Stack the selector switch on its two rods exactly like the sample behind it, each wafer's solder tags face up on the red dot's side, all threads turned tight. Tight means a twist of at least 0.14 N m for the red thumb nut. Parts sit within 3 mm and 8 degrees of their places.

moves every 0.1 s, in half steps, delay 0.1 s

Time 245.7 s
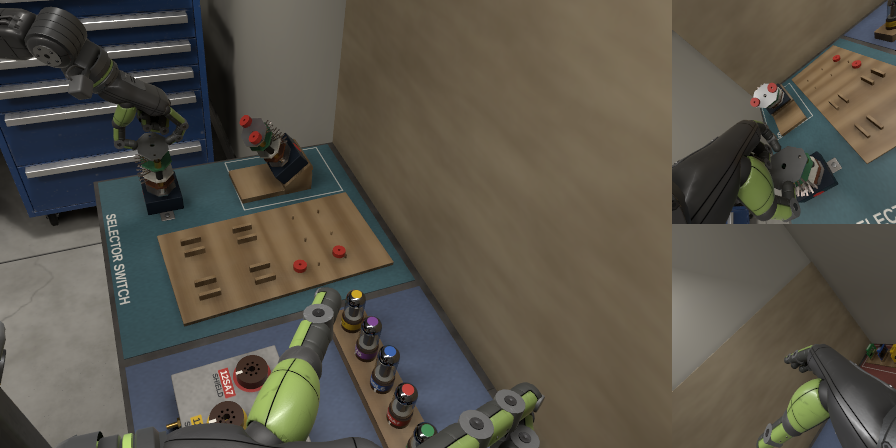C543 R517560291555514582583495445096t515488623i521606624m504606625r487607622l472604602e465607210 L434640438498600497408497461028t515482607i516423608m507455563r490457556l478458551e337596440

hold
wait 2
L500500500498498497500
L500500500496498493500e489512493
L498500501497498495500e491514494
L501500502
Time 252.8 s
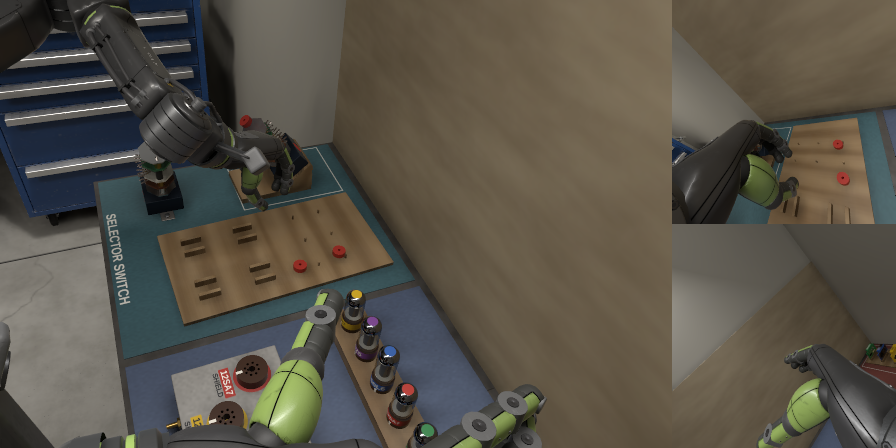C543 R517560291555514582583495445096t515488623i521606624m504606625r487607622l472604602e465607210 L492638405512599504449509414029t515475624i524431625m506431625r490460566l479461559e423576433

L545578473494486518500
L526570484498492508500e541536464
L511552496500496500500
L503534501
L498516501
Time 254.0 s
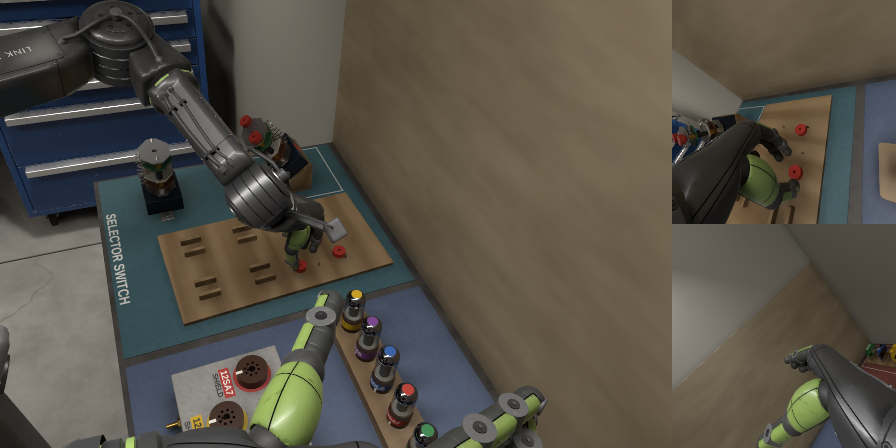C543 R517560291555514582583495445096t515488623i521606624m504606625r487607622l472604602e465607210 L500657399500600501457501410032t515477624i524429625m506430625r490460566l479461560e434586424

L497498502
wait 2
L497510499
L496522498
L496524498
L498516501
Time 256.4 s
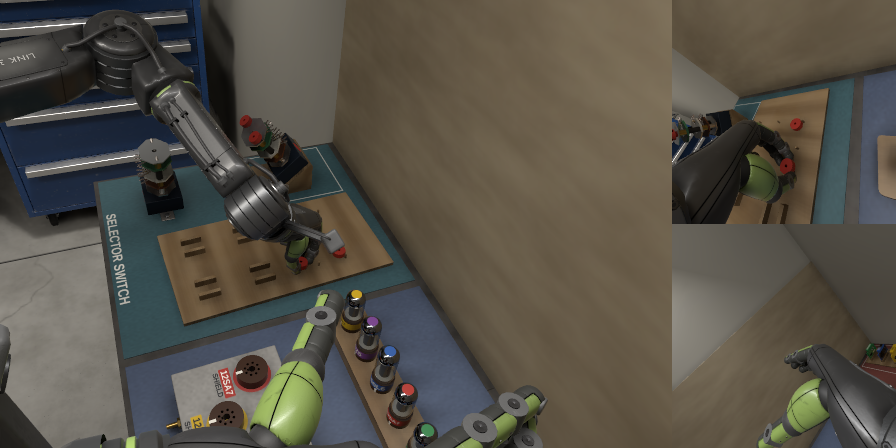C543 R517560291555514582583495445096t515488623i521606624m504606625r487607622l472604602e465607210 L500660399500600501457501410014t515466624i524437625m506437625r490460562l479461555e434586425

L462422525503490489500r500499497l500500498
L437426543507484477500
L421436555510482466500r500499498l500499498
L410446559511480461500e417484560
L406456561511476468500e419488551
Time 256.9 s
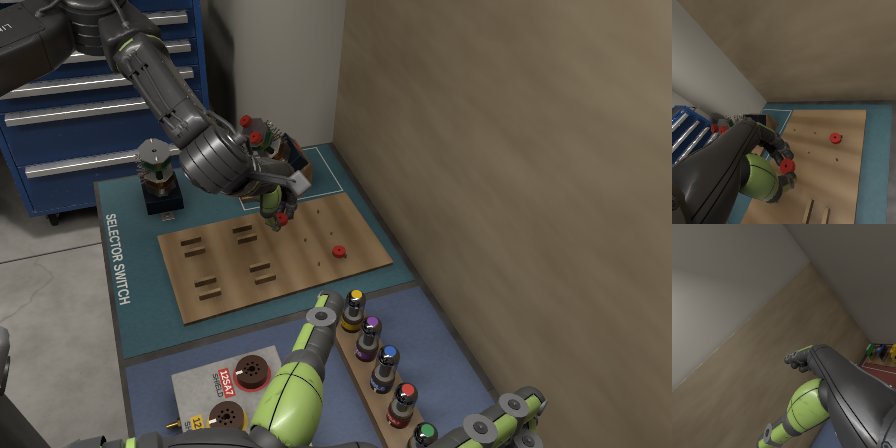C543 R517560291555514582583495445096t515488623i521606624m504606625r487607622l472604602e465607210 L486642409519598507469513406014t515466624i524437625m506437625r490459558l479460552e417578438

L408464560507476481500t502488496i498506498r500499499l500499499e425490538
L409470562505476492500e421494536
L410474564503476501500e416500535
L407478566498474508500r499499499l500499499e413498527
L407484566493474516500
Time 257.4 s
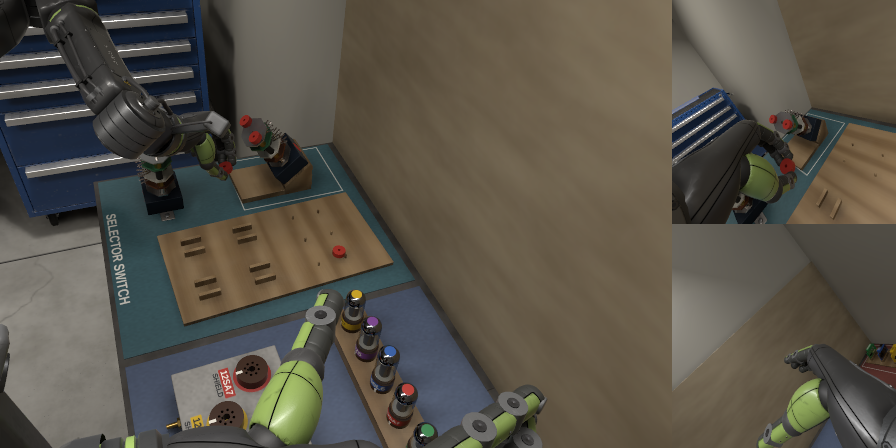C543 R517560291555514582583495445096t515488623i521606624m504606625r487607622l472604602e465607210 L462633425528594518493521402014t516466624i523437625m506437625r490458557l478459551e394577447

L410488568486474523500
L413492569475476532500
L421498562475478532500
L434504549480482521500
L453512535488486512500
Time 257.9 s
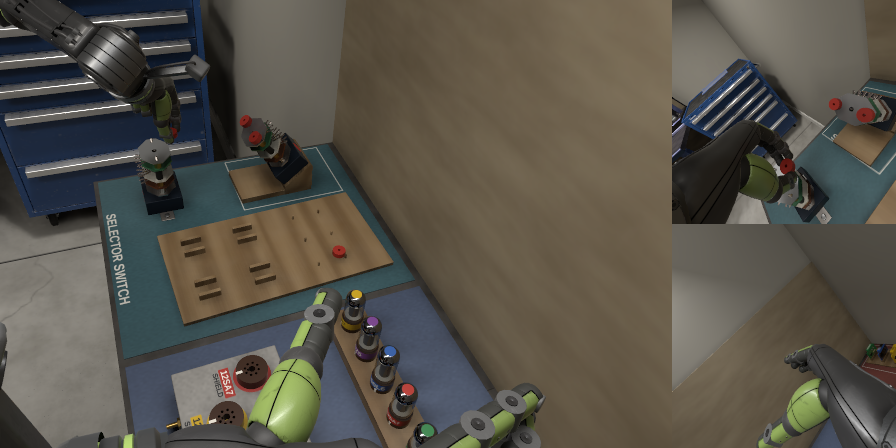C543 R517560291555514582583495445096t515488623i521606624m504606625r487607622l472604602e465607210 L438631442503600504512504401014t516466624i523437625m506437625r490458556l478458551e371581450

L472516519
L484514508
L494508501
hold
hold
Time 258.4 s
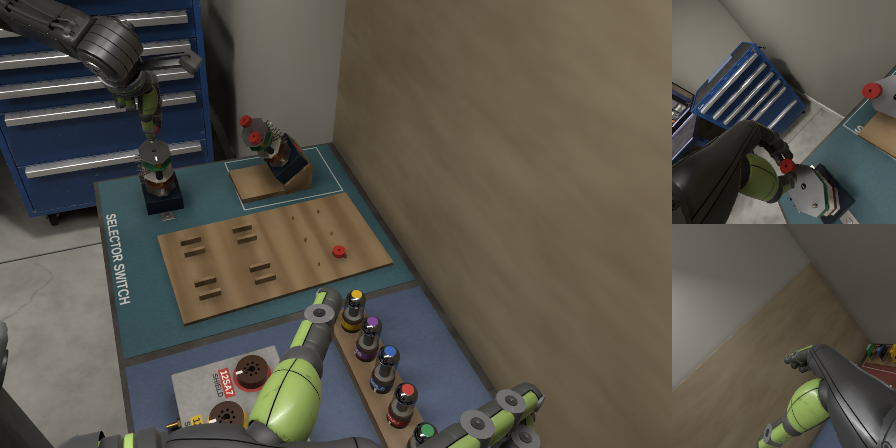C543 R517560291555514582583495445096t515488623i521606624m504606625r487607622l472604602e465607210 L433635445500600501516501401014t516466624i523437625m506437625r490458556l478458551e367583450

hold
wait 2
L499498498t500488496m500506498r500499500
hold
L499498498
hold
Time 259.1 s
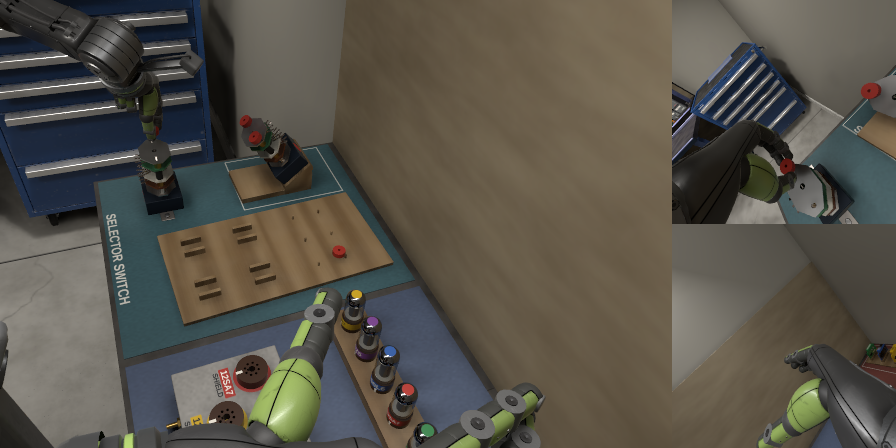C543 R517560291555514582583495445096t515488623i521606624m504606625r487607622l472604602e465607210 L433635445500600501516501401014t515466624i523437625m507437625r490457556l478458550e367583450

hold
L497498495502498499500
L498498492501498497500
L497500495501500497500
L496502500
L496504500
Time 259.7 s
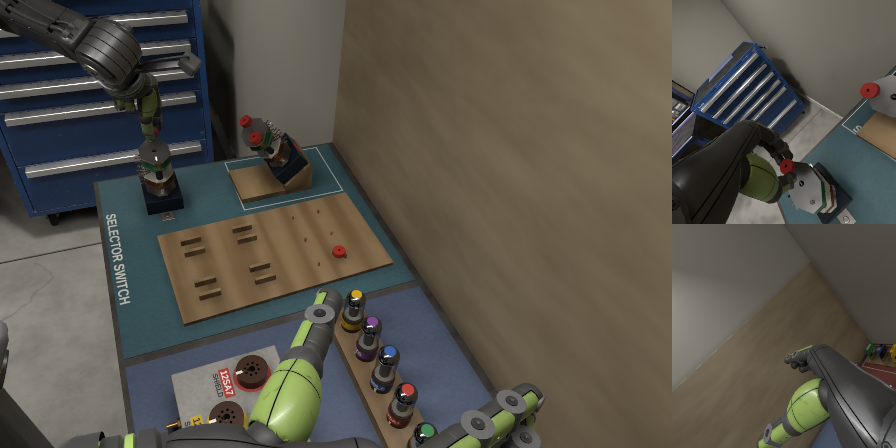C543 R517560291555514582583495445096t515488623i521606624m504606625r487607622l472604602e465607210 L433635444501600502517502401014t515466624i523437625m507437625r490457556l478458550e367583450

L496504500
L497504502
L495504503
L496504500
L497504499
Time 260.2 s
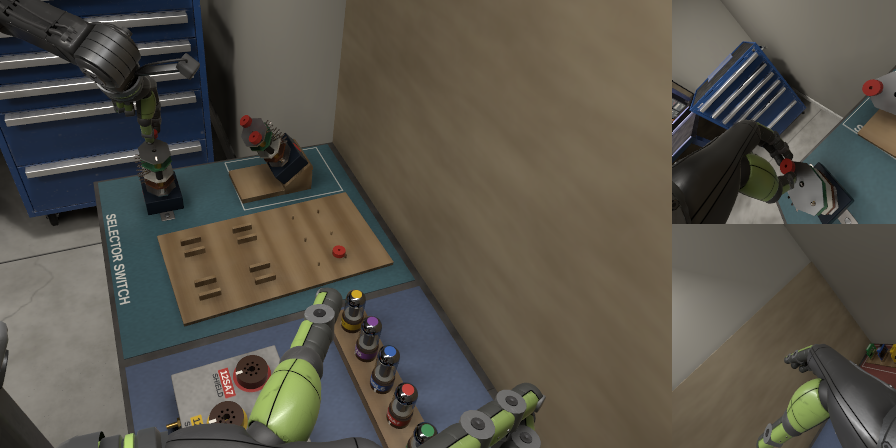C543 R517560291555514582583495445096t515488623i521606624m504606625r487607622l472604602e465607210 L432637445501600502517501401014t515466624i523437625m507437625r490457556l478458550e366584450

L499504498
L499504498
hold
hold
L500498500499520503500t502486496i499508498m499508497
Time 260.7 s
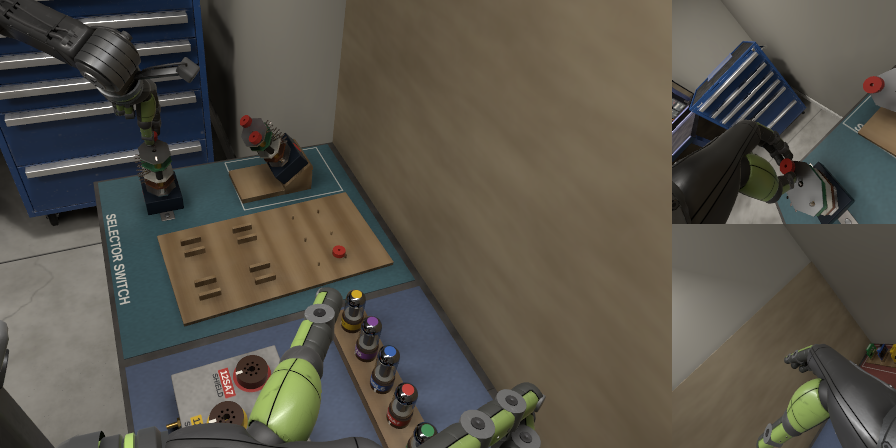C543 R517560291555514582583495445096t515488623i521606624m504606625r487607622l472604602e465607210 L432638445501600502517502401014t515466624i523437625m507437625r490457556l478458550e366584450

L499496503498546504500t502485495i499509498
L498496501498572501500t502484495
L498498501500590500500
L497498499500602500500
L497498499500602500500t501484495i499507498e402544458
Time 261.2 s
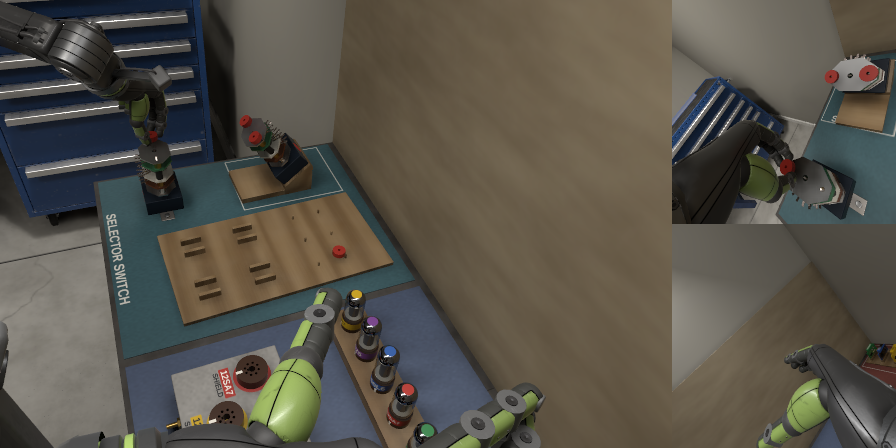C543 R517560291555514582583495445096t515488623i521606624m504606625r487607622l472604602e465607210 L432638445499600500459500409014t516467624i523438625m506438625r490457556l478458550e346591445

L497498499500598500500t501485496m500506498
L500498500499596498500t500487496i499507498m500505498
L500500500499594498500t500488496i499506498
L500498500500592500500t500490496i499505498m500504498
L500498500500590500500t500491497
